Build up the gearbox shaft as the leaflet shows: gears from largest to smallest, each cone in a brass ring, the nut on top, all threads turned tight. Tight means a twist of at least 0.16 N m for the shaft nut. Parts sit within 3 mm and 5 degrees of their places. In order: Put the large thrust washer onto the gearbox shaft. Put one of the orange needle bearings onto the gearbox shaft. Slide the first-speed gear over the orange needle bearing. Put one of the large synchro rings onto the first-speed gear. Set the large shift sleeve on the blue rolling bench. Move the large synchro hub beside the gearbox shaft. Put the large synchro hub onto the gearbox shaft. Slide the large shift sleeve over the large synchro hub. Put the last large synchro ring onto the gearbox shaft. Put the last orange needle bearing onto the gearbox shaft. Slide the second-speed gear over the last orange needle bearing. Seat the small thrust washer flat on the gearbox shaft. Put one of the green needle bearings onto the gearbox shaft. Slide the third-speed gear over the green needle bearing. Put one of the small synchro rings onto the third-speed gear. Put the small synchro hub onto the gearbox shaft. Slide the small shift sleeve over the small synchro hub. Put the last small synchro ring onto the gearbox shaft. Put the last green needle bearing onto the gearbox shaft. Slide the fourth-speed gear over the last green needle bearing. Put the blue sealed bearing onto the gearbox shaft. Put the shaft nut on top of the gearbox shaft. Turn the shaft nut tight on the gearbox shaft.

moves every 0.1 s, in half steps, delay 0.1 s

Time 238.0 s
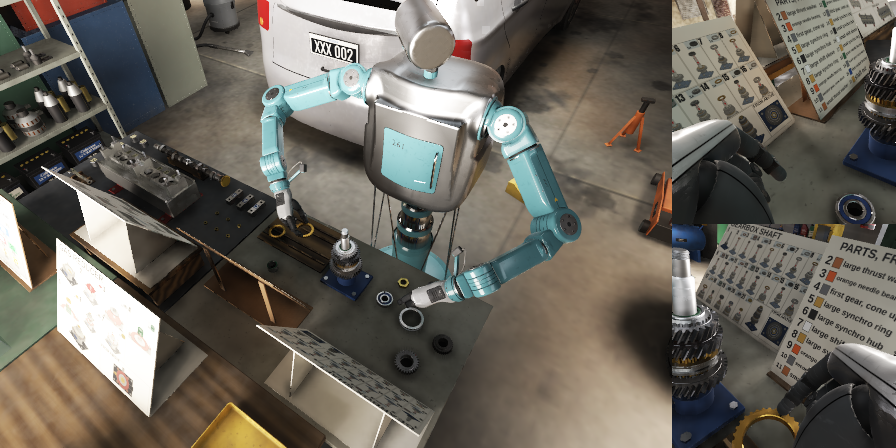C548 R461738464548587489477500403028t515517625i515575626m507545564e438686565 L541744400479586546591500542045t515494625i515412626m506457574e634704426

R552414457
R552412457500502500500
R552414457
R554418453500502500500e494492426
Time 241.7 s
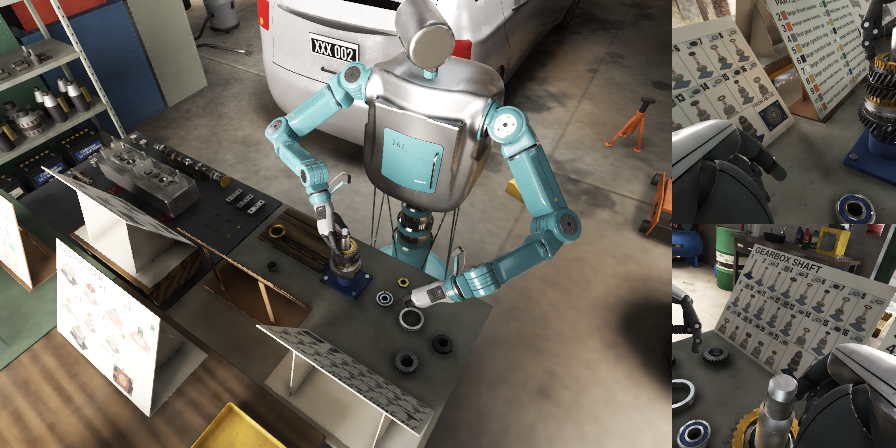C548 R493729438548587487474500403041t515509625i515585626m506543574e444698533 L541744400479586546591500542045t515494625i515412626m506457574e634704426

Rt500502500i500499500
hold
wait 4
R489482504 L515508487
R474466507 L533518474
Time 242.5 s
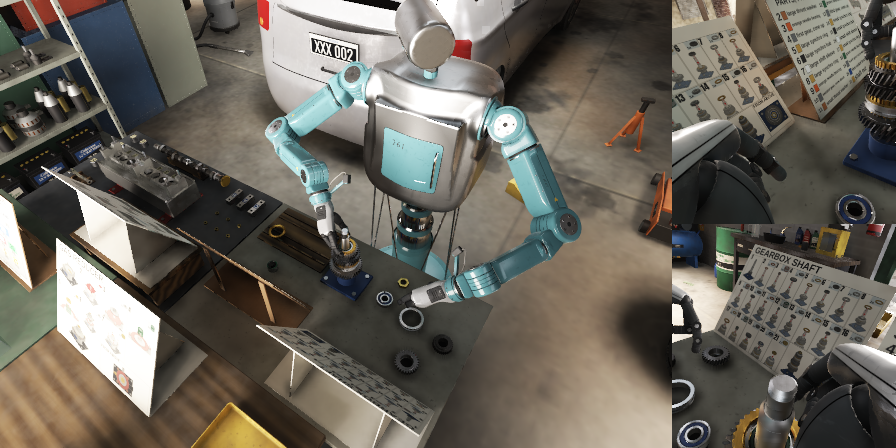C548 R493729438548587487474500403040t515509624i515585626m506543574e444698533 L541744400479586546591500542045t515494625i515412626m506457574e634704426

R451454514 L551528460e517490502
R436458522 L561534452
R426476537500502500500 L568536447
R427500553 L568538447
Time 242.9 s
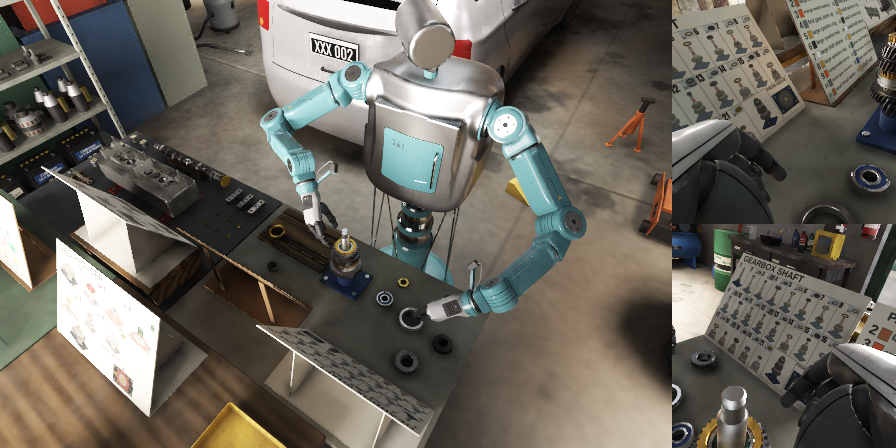C548 R482720441548587487474500403040t515509624i515585626m506543574e440692538 L552750392478586546591500542045t515494625i515412626m506457574e637703426

R435524568500504500500 L568538449
R446542574500504500500 L564536451
R450552575500504500500 L552528458
R452552575500504500500 L537520469
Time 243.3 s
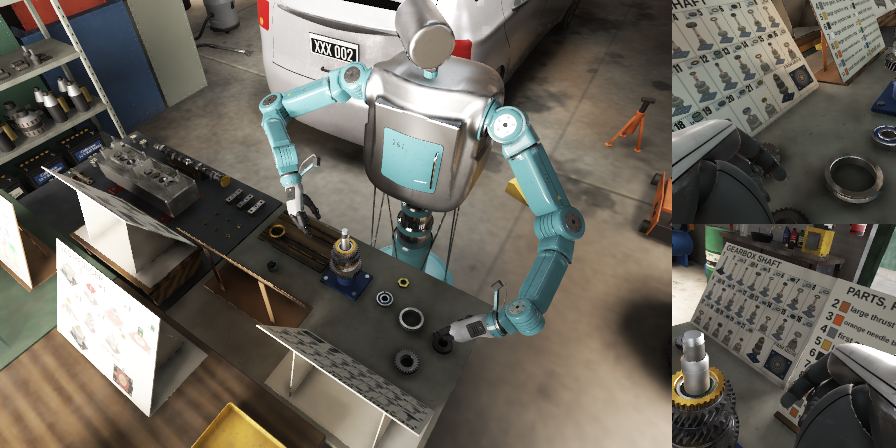C548 R469726455548587485471500404040t515509624i515585626m506543574e437687555 L566758381478586546591501542045t515494625i515412626m506457574e636703426

R450552575501506498500 L519512485
R450550575 L507504495
R450550575502504501500
R453548573502504501500
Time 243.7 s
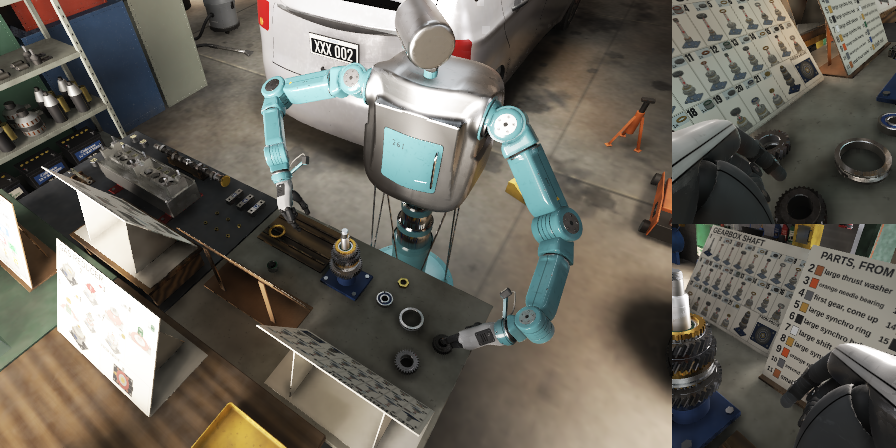C548 R459736471548586484468500405040t515509624i515585626m506543574e438681571 L570760378478586546591500542045t515494625i515412626m506457574e634703426

R462540559500504500500
R470530543500504500500
R484518523
hold
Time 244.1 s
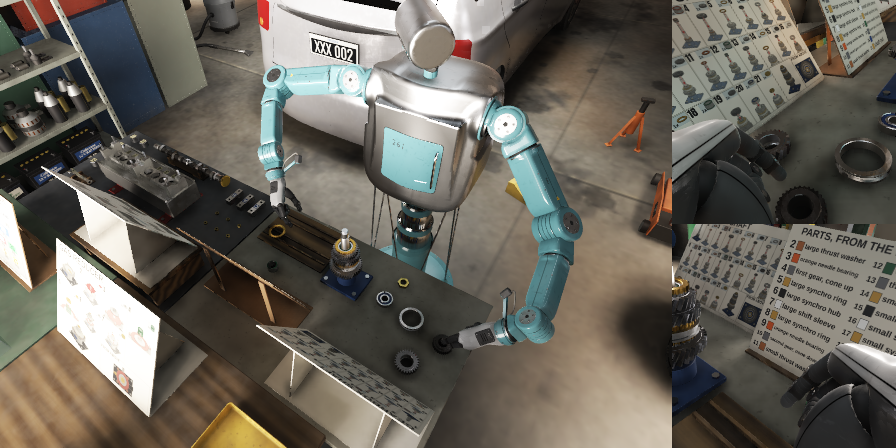C548 R451744482547587483465500406040t515509624i515585626m506543574e440675579 L570760378479586546591500542045t515494625i515412626m506457574e635703425

hold
hold
L484514501
L469530500
L465540498
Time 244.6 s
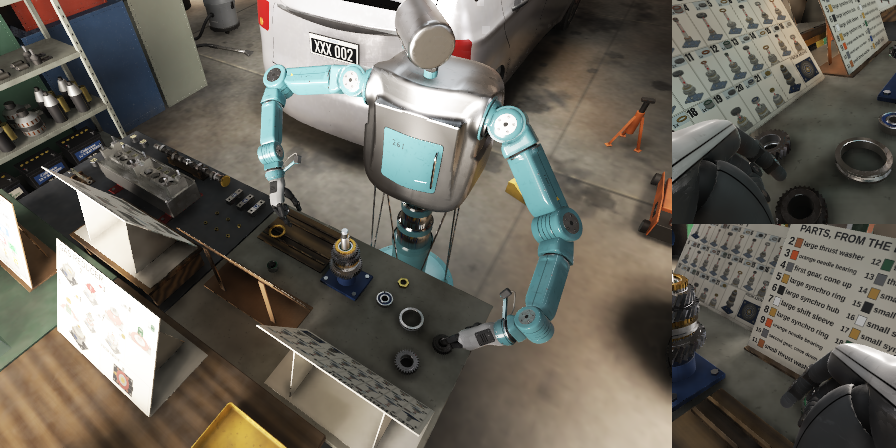C548 R451744482547587483465500406040t515509624i515585626m506543574e440675580 L569761378479586546591500542045t515494625i515412626m506457574e634704425

L471542499499500497500
L482542500
L493538501
L500524500
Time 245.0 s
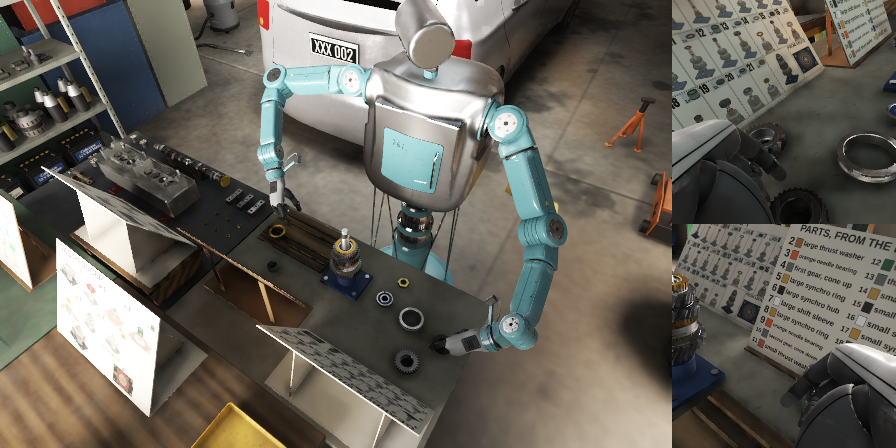C548 R451744482547587483465500406040t515509624i515585626m506543574e440675580 L563770378480587546591499542045t515494625i515412626m506457574e624707425

hold
hold
hold
Lt500496500i500504500
L500498500
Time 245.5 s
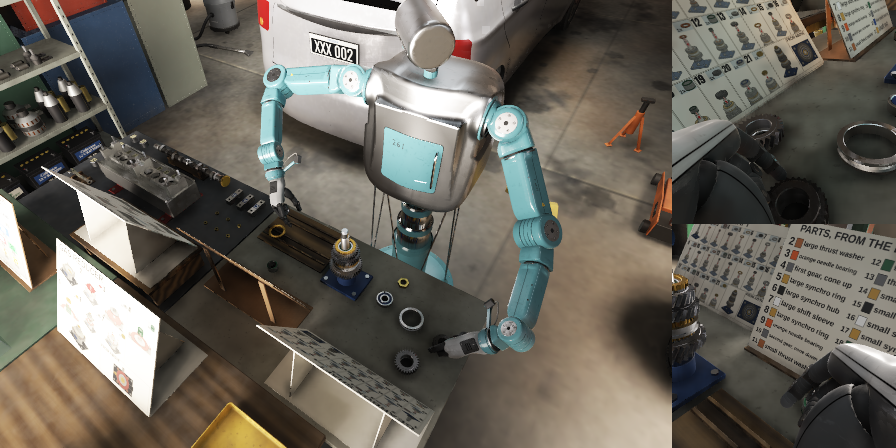C548 R451744482547587483465500406040t515509624i515585626m506543574e440675580 L563772378480587545591499542045t515494625i515412626m506457574e623708425

Li500504500
Lt500497500i500504500
Lt500497500i500504500
Lt500497500i500505500
Lt500497500i500499500
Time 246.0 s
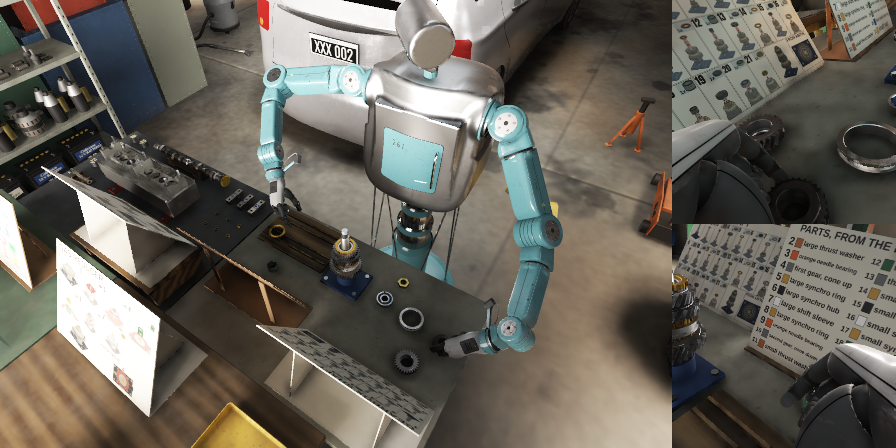C548 R451744482547587483465500406040t515509624i515585626m506543574e440675580 L563772378480587545591499542037t515489625i515418626m506457574e623707425

Lt500497500i500499500
Lt501494499i501508499m500500499
Lt502478497i502524496m500500497
Lt503464491i504537490
Lt503460488i504540487m500500497
Lt504458487i505541486m500500497
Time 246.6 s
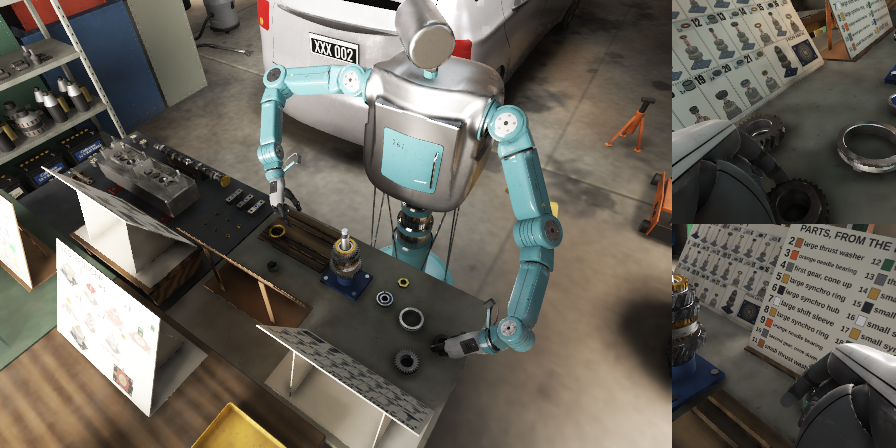C548 R451744482547587483465500406040t515509624i515585626m506543574e440675580 L563772378480587545591499542032t515486624i516421625m506456572e623707425

Li507541486m500500497
Lm500500497
Lt503458486m500500497
hold
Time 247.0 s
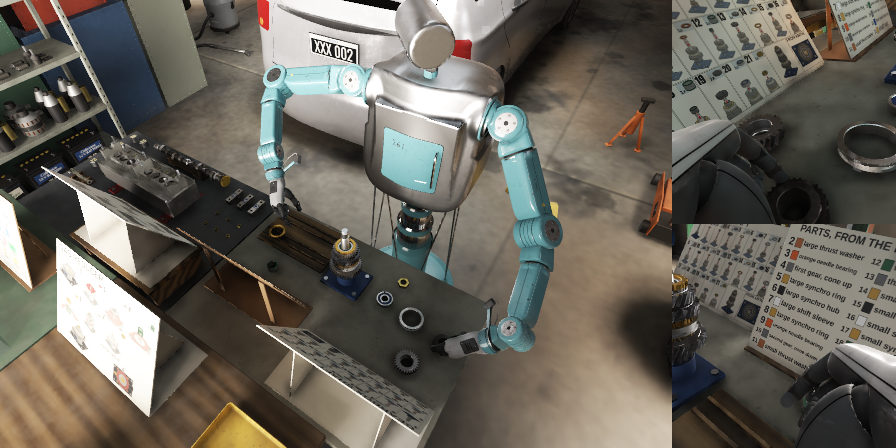C548 R451744482547587483465500406040t515509624i515585626m506543574e440675580 L563772378480587545591499542031t515485625i517421625m506456568e623707425

L498496499m500500497
L498478499
L497458501
L488444512t507459487m500499498
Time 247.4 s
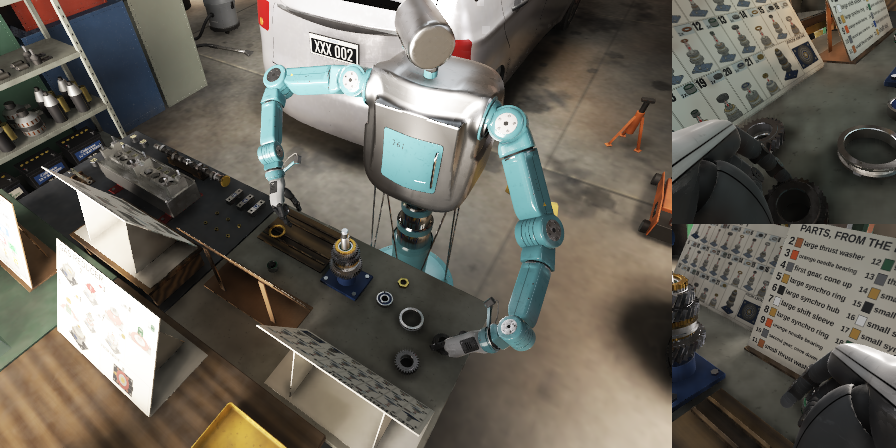C548 R451744482547587483465500406040t515509624i515585626m506543574e440675580 L563769378480587545591499542031t512485624i518421626m506456565e624707425

R499500502 L475438523
L456436539e535486502
L441436551t508459486e527486500
L433436559e516488499
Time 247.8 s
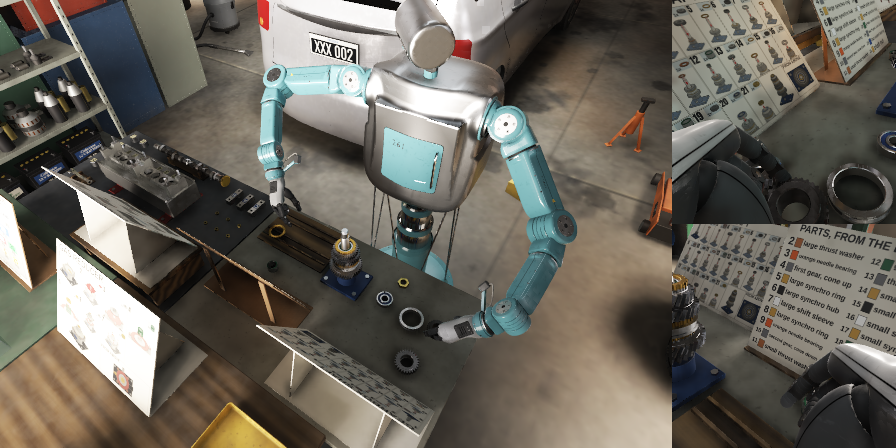C548 R451744482547587483465500406040t515509624i515585626m506543574e440675580 L554755385480587545591499542032t513485624i518421626m506455563e633704425

L432434560e506490496
L433434559e497492492
L433436559e489494490
L432434558501500503500e479496488
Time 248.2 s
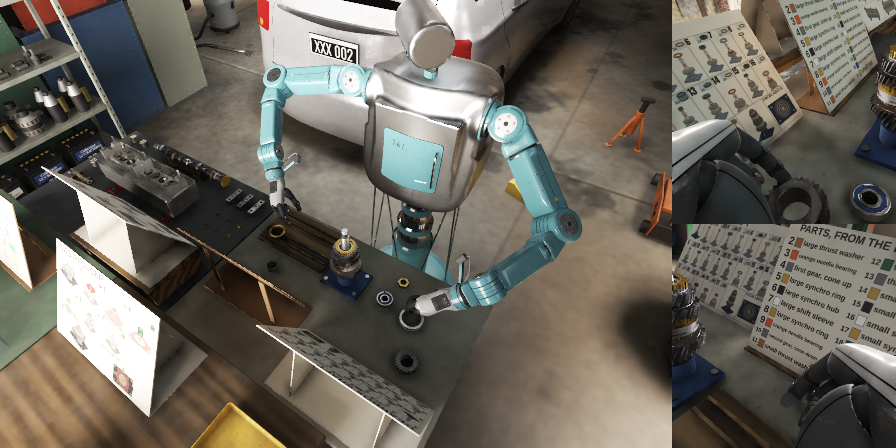C548 R451744482547587483465500406040t515509624i515585626m506543574e440675580 L542744396480587545591499542032t515485624i518421626m506455563e633702424

L432434560t507459487
L433434559
L432434560
L433434559
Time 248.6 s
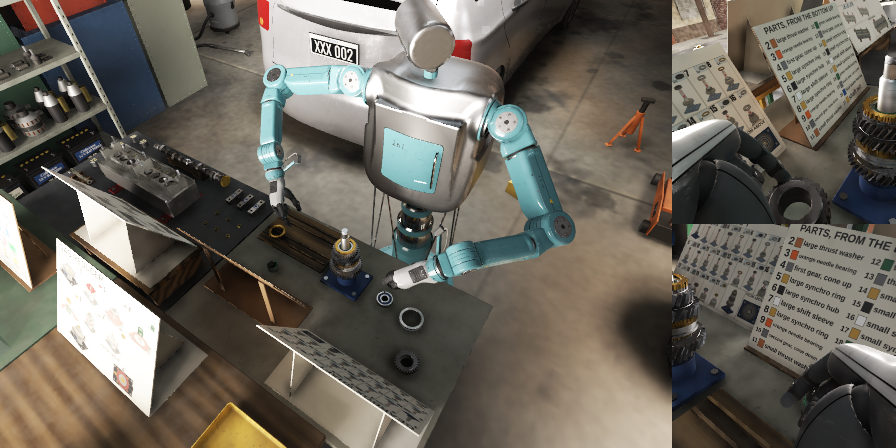C548 R451744482547587483465500406040t515509624i515585626m506543574e440675580 L528731408479587545591500542032t517485624i518421625m506455563e628702422

L433436559
L433434559
L432434560
L433434559
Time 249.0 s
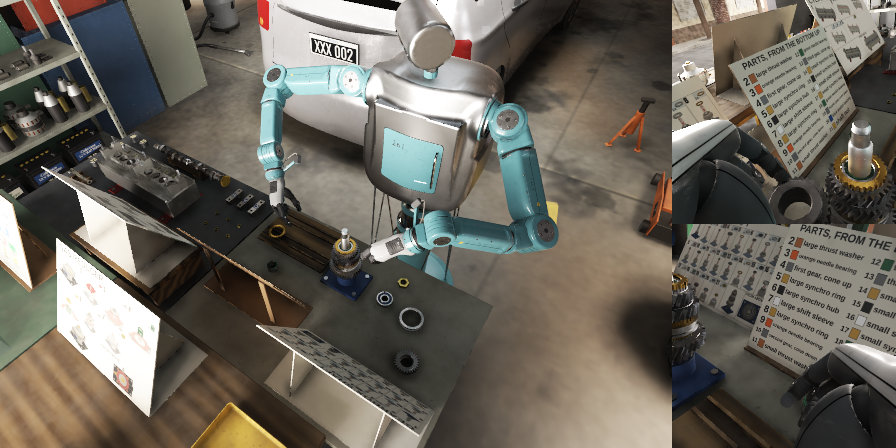C548 R451744482547587483465500406040t515509624i515585626m506543574e440675580 L514717421479587545591500542032t517485624i518421625m506455563e616701418

L433438559
L438452554
L445468549
L456492539
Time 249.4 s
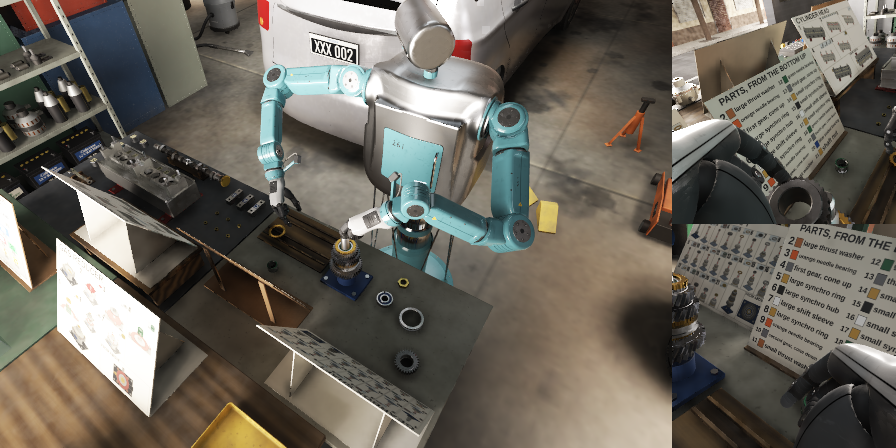C548 R451744482547587483465500406040t515509624i515585626m506543574e440675580 L500706432479587545591500542032t517485624i518421625m506455563e599698416

L468508529
L483510516
hold
L500500500
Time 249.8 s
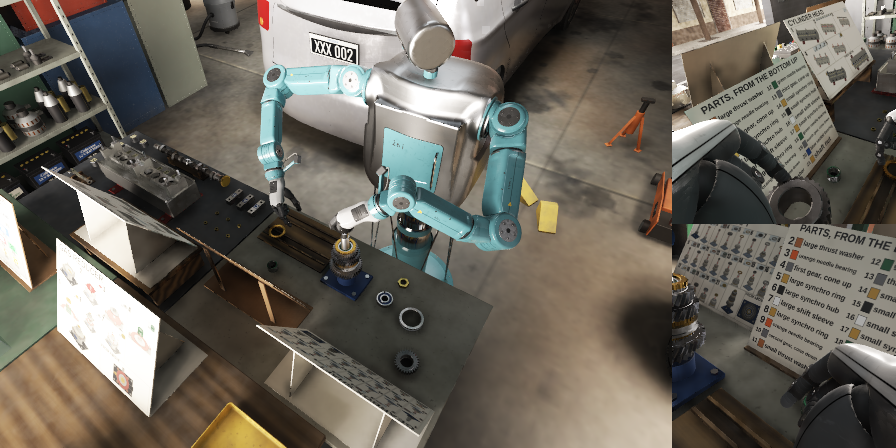C548 R451744482547587483465500406040t515509624i515585626m506543574e440675580 L494707437479587545591500542032t517485624i518421625m506455563e592698418

hold
hold
L501514498
L503530499
L503540499
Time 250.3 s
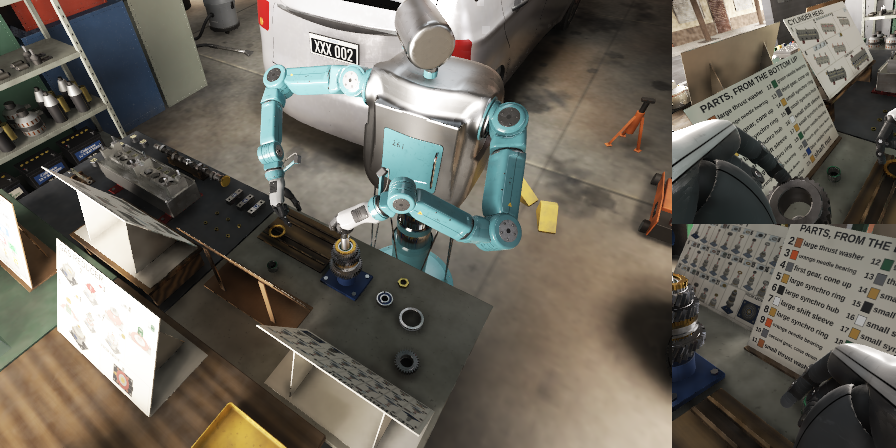C548 R451744482547587483465500406040t515509624i515585626m506543574e440675580 L495709437479587545591500542032t517485624i518421625m506455563e592699418

L501538498
L500532500
L500524500
L502526501
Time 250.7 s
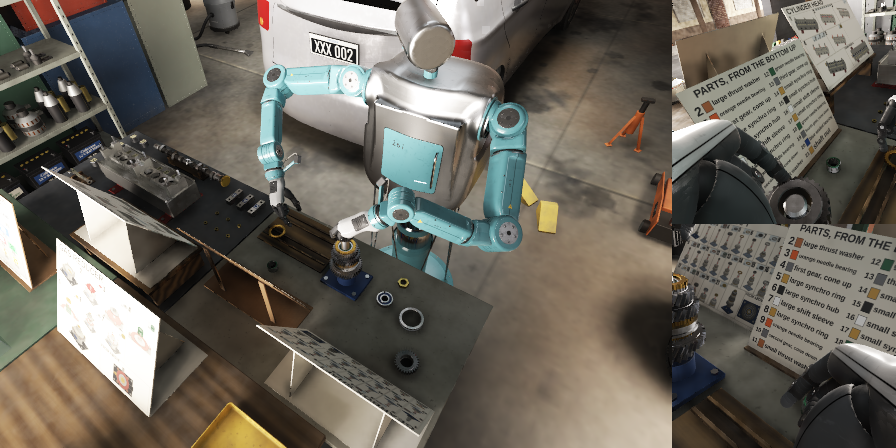C548 R451744482547587483465500406040t515509624i515585626m506543574e440675580 L495717437479587545591500542032t517485624i518421625m506455563e595703421

L502534501
L500544500
L500544500
L500534500
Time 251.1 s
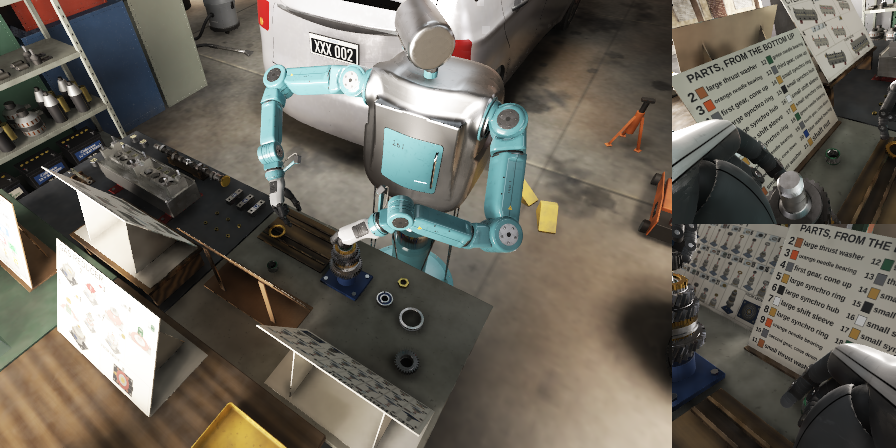C548 R451744482547587483465500406040t515509624i515585626m506543574e440675580 L495724437479587545591500542032t518485624i518421625m506455563e596706422

L500522500
L500510500
L500504500
hold
hold
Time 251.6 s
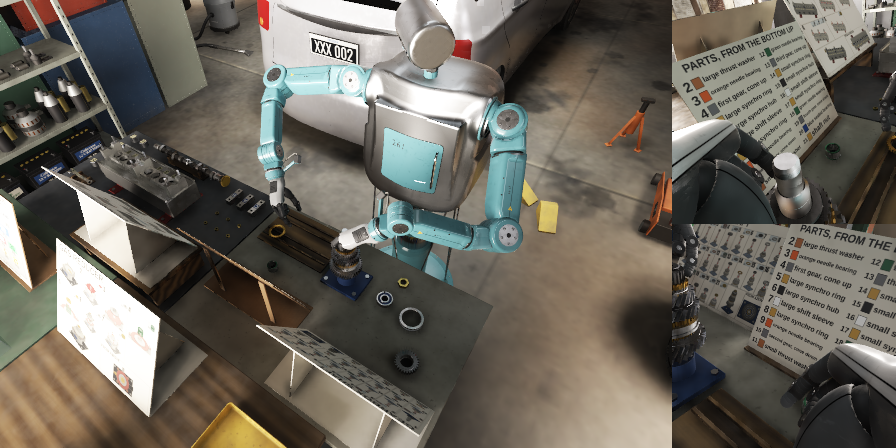C548 R451744482547587483465500406040t515509624i515585626m506543574e440675580 L495728437479587545591500542032t518485624i518421625m506455563e597708423

Lt501478496i500522496
L499500502t499500500i500501500
Lt500501500i500499500
Lt501501500i501499500
Lt501501500i501499500
Lt500502500i500498500
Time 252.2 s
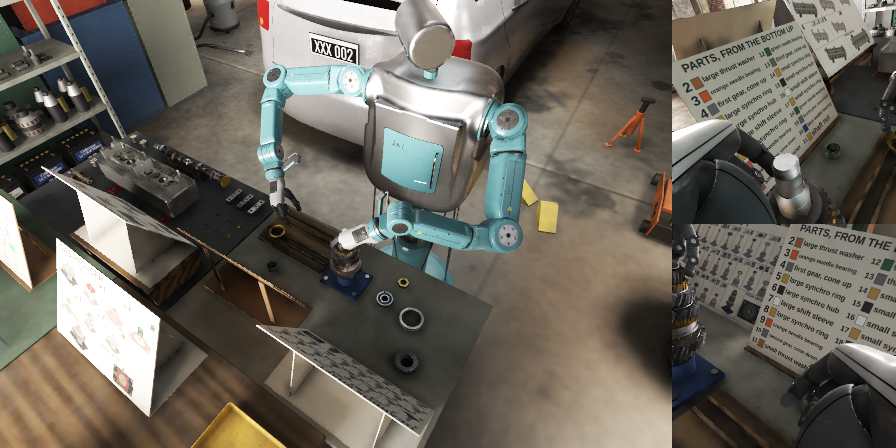C548 R451744482547587483465500406040t515509624i515585626m506543574e440675580 L495728437479587545591500542037t518489624i518418626m506455563e597708423

Lt499509499i499491500m500501504
Lt498507500i498490500m500502507
Lt498504500i498495500m500502507
Lt498500500i498501500m500500506
Lt499498500i499504500m500499504
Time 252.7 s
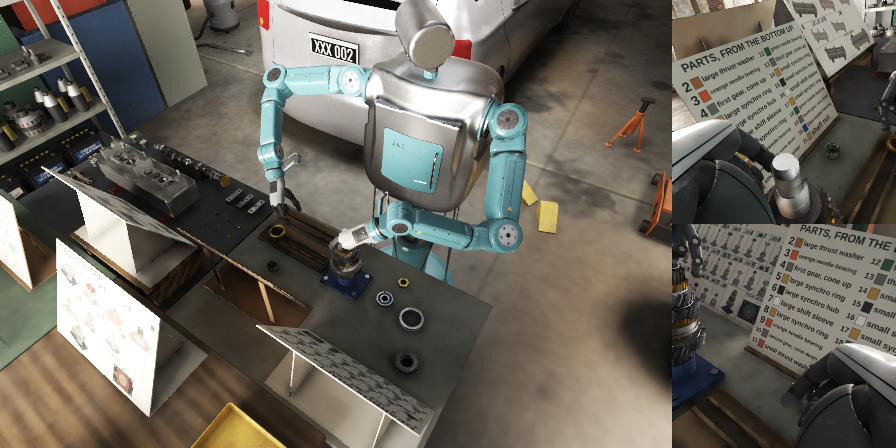C548 R451744482547587483465500406040t515509624i515585626m506543574e440675580 L495728437479587545591500542047t516496624i516409626m506457569e597708423

L504490493t499507500i499494500m500499503
L509474482t500509500i500491500
L517460461
L526454442t500503500
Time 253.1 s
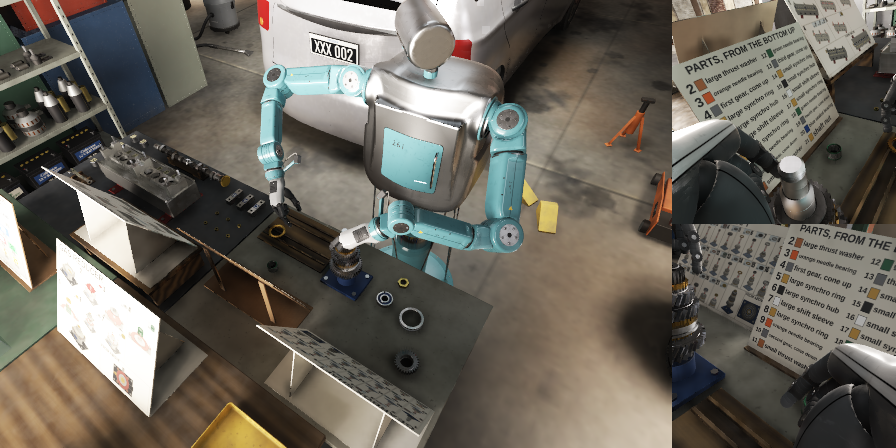C548 R451744482547587483465500406040t515509624i515585626m506543574e440675580 L496725435479587545591500542057t515502624i515404626m506457574e598705421

L542470432
L558498433502500501500e559482484
L569532440
L575554452502500501500
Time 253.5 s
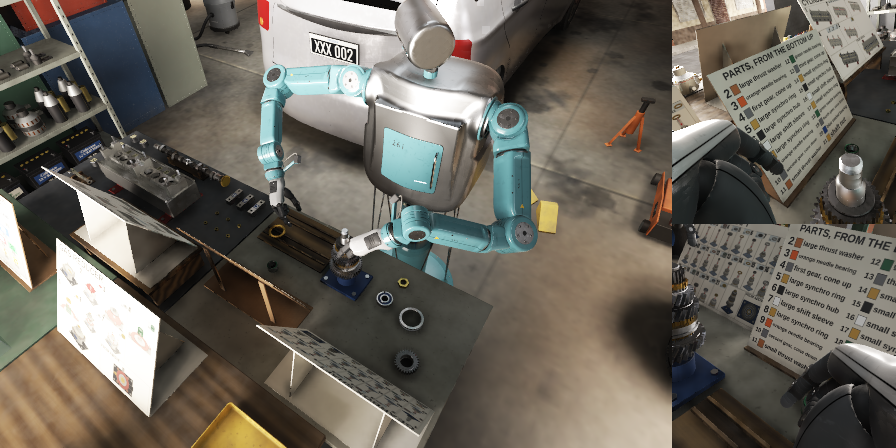C548 R451744482547587483465500406040t515509624i515585626m506543574e440675580 L504720423479586546591500542059t515504624i515402626m506457574e605702418

L575566461502500501500
L574568463502500501500
L575570461502500501500
L575568461502500501500
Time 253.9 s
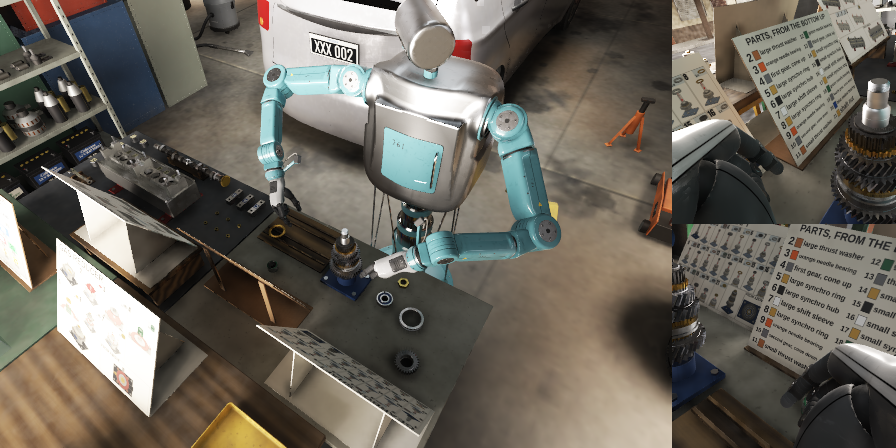C548 R451744482547587483465500406040t515509624i515585626m506543574e440675580 L520733414478586547591500542059t515504624i515402626m506457574e621704421

L574568463503500499500
L572568462503500499500
L574570463502500501500
L574568463502500501500
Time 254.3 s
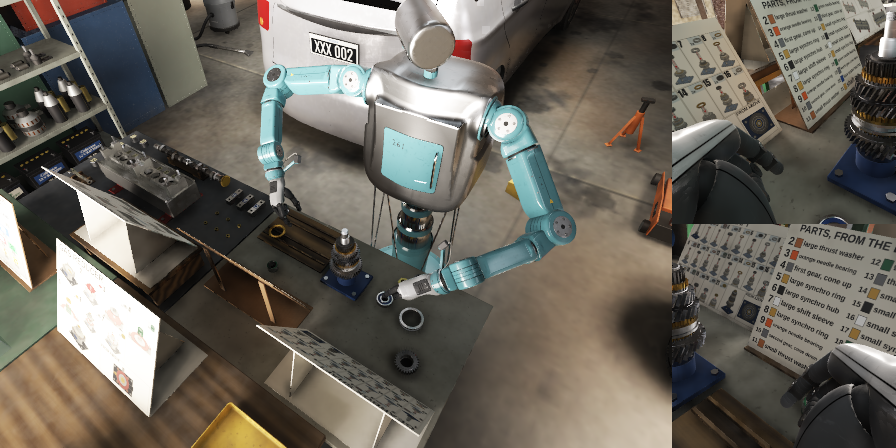C548 R451744482547587483465500406040t515509624i515585626m506543574e440675580 L537748405478585548591500542059t515504624i515402626m506457574e634705427

L565560467502500501500
L552548472
L533530483
L514514494
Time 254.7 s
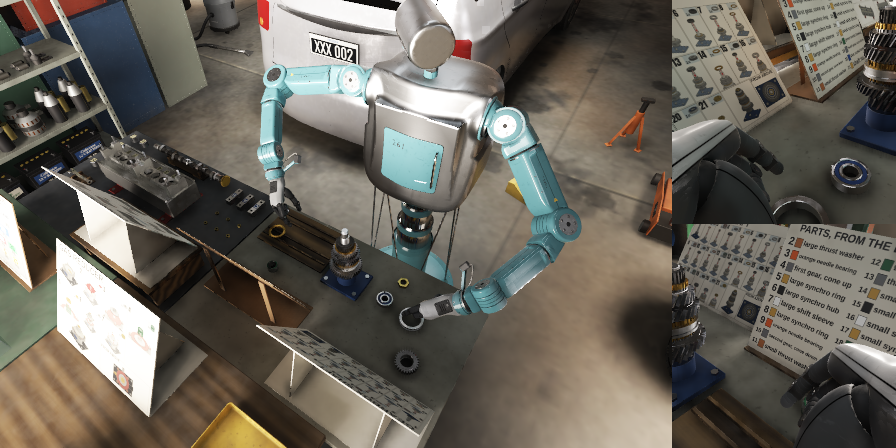C548 R451744482547587483465500406040t515509624i515585626m506543574e440675580 L549759399477584549591500542059t515504624i515402626m506457574e636706429

hold
L500500500
hold
L498502499
L484514501
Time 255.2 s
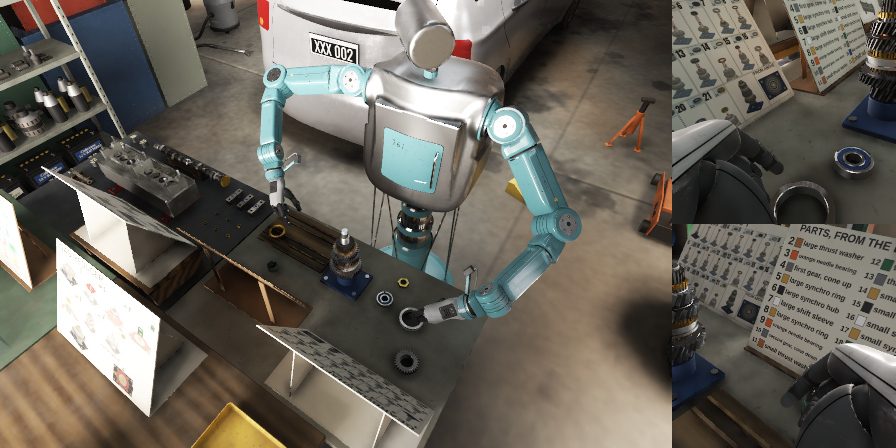C548 R451744482547587483465500406040t515509624i515585626m506543574e440675580 L551761399477584549591500542059t515504624i515402626m506457574e637707429

L468528502502500501500
L463538502
L470542501
L482542500
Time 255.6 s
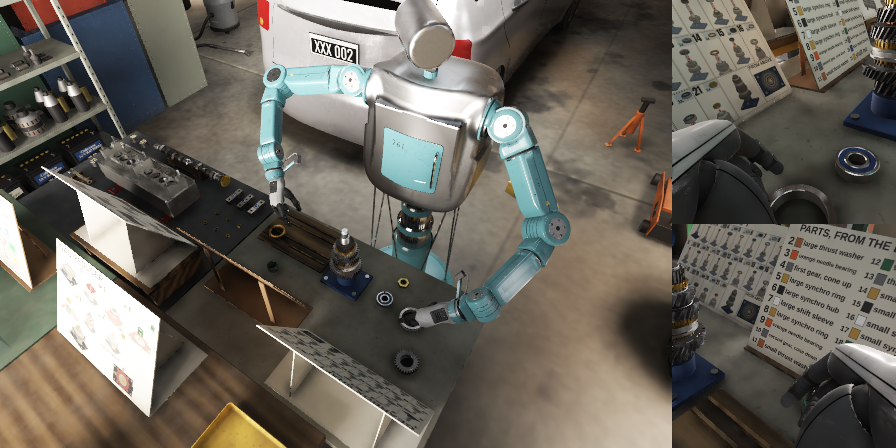C548 R451744482547587483465500406040t515509624i515585626m506543574e440675580 L545767399477583550591500542059t515504624i515402626m506457574e631710429

L494538499
L500524500
hold
L500500500
